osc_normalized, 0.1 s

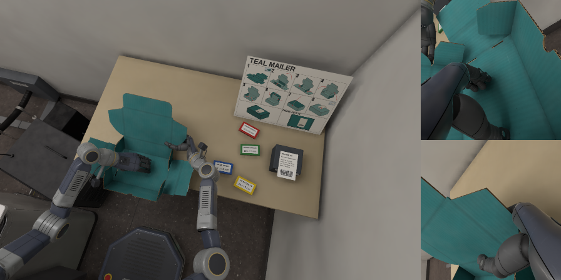R 683 -117 962, 3 99 -10, 86 -8 -51, 36, tips 15 22 124, 21 74 125, 4 71 125, -12 72 122, -28 74 109. L 541 13 867, 1 0 -100, -16 99 0, 82, tips 15 -1 125, 21 -102 126, 4 -93 125, -12 -96 121, -28 -104 102. Base. Camera 421 -349 1883, 31 7 -95, 23 -97 0

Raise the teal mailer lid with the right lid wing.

[-0.040, 0.006, 0.017, -0.059, -0.081, 0.046, 0.39, 0.000, 0.029, 0.000, 0.000, 0.000, 0.000, 0.000, -0.009, 0.000, 0.000, -0.011, 0.000, 0.000, -0.012, 0.000, 0.000, 0.000, 0.000, 0.000, 0.000, 0.000, -0.76, 0.000, 0.000, 0.000, 0.000, 0.000, 0.000, 0.000, 0.000, 0.000, 0.000, 0.000, 0.000, 0.000, 0.000, 0.000, 0.000, 0.000, 0.000]
